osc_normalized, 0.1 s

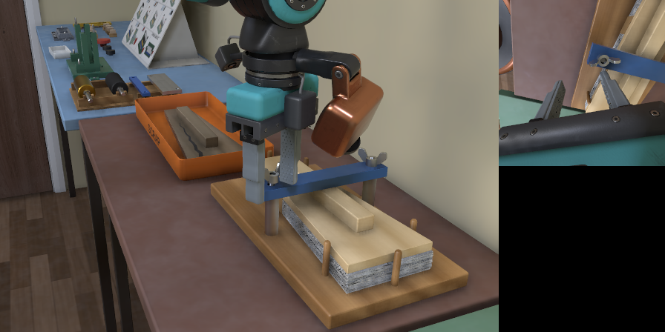R 585 141 114, 0 0 -100, 82 57 0, 56. Camera 389 -408 389, 27 88 -40, 96 -29 0

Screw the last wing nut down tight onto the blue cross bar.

[-0.034, 0.011, -0.002, 0.000, 0.001, 0.026, -0.01]
